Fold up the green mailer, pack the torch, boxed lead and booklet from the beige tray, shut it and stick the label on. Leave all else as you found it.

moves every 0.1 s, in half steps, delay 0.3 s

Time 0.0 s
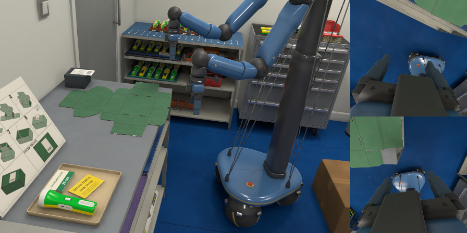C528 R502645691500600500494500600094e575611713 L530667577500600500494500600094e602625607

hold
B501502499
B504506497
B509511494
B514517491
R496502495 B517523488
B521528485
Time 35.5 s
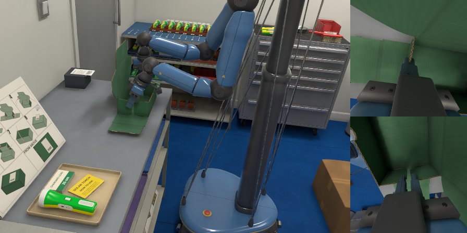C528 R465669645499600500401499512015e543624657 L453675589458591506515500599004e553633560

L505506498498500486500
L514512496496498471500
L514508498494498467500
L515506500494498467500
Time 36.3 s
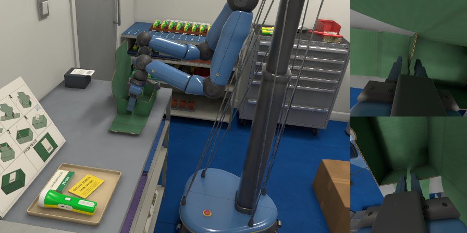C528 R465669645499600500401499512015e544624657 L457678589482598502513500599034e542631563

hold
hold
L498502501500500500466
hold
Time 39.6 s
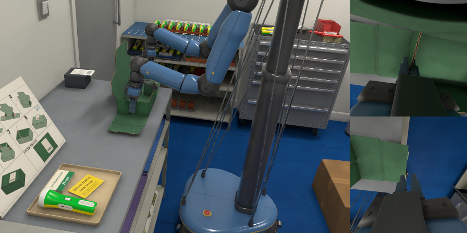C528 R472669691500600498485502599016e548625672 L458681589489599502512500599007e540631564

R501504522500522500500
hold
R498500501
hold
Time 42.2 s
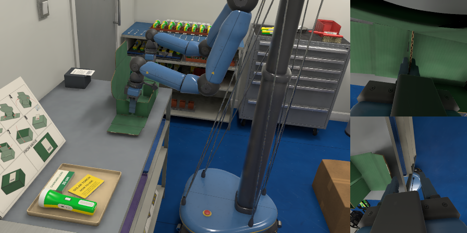C528 R471675687497598481513520597055e548625674 L458682589490599502512500599007e540631564

R495534474505500498500
R500572500512500497500
R503572512523500497500
R501550513529500496500
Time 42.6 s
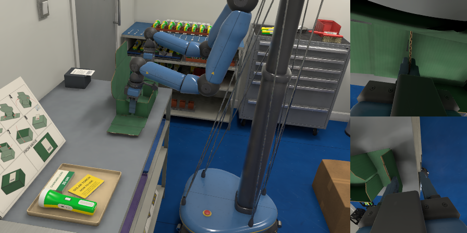C528 R469673676497598480512520597056e548626670 L458682589490599502512499599007e540631564

R498524505521500497500
R499506498506500499500
R498496496495500502500
R498492496486500504500
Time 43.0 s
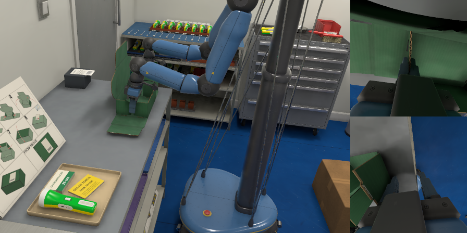C528 R470686677500600494513506599056e549626668 L458682589490599502512500599007e540631564

R498484495476500504500
R498474490469500503500
R496464482465500505500
R495458469463500505500
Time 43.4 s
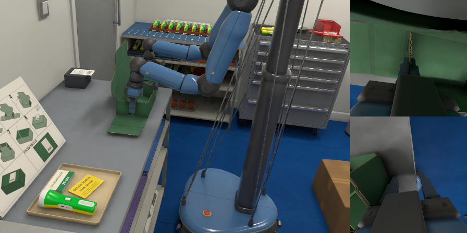C528 R470686677499600492513508599056e549626668 L458682589490599502512500599007e540631564

R492458453465500505500
R489460441467500504500
R488468429477500503500
R489478426487500501500
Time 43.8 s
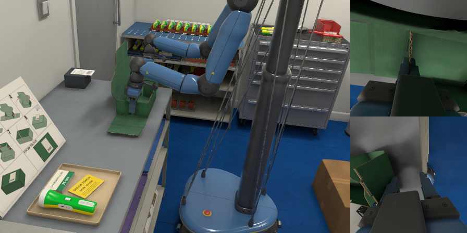C528 R469679673495594466512534593055e549626672 L458682589490599502512500599007e540631564

R494478448489500500500
R497476473489500500500
R496480471492500501500
R492484458
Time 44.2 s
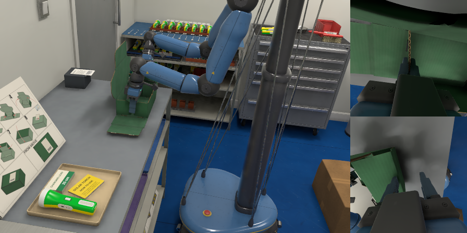C528 R467670658493586449511551585056e548626670 L458682589489599502512500599007e540631564

R493486450
R492486451502500499500
R492490458508500499500
R495500463514500498500
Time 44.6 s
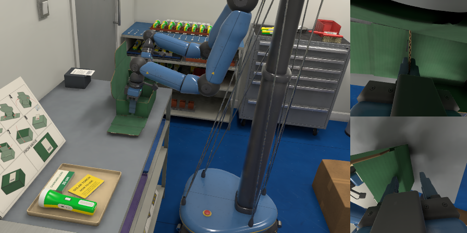C528 R466666651492583445511555583056e548626669 L458682589489599502512500599007e540631564

R496514476520500496500
R497526488526500495500
R498534495531500495500
R499540498533500496500
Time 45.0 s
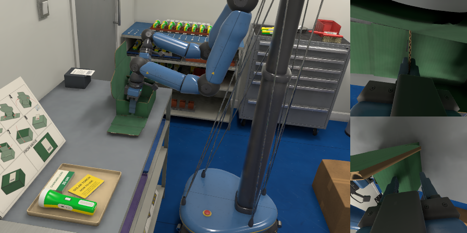C528 R465664642493587450511550586056e548626665 L458682589489599502512500599007e540631564

R500540500535500495500
R500540500533500496500
R500538500530502504500
R500536500528502514500
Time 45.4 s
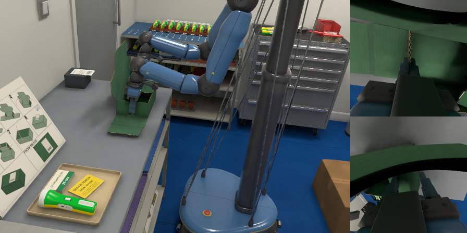C528 R465671640496597474513526596056e545625660 L458682589489599502512500599007e540631564

R500532500527502521500
R500528500523500523500
R498518501513500514500
R498506501504500505500
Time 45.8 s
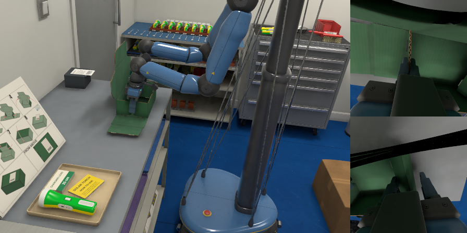C528 R465679640490599497513505599056e550626656 L458682589489599502512500599007e540631564

hold
hold
R500504509506500504460
R498506516510498509460
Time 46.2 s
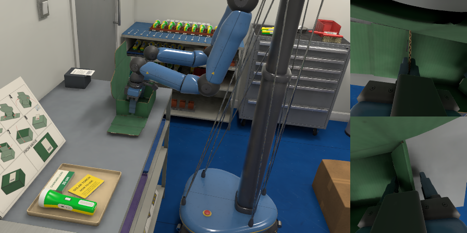C528 R465682640481598505513498599056e553628655 L458682589489599502512500599007e540631564

R499504513508498508460
R499504507
R500512504502500499460
R501520506502500499473
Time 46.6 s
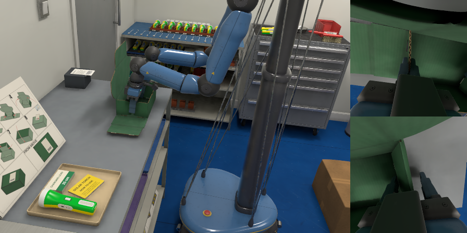C528 R465683642477597508512494599057e556628656 L458682589489599502512500599007e540631564

R502524504
R501530502
R501536502
R501538502
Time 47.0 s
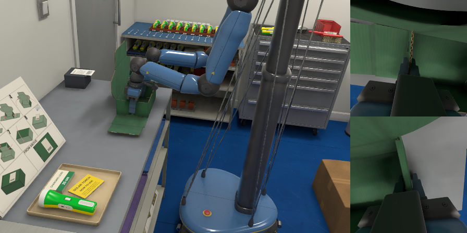C528 R465684643476597508512495599017e556628656 L458682589489599501512500599007e539631564

R503538501
hold
hold
R500532500
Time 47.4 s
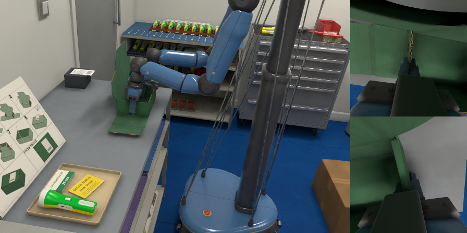C528 R465685643477597508513494599016e555628656 L458682589489599502512500599007e539631564

L496502500
hold
hold
hold
L496504500500500500540
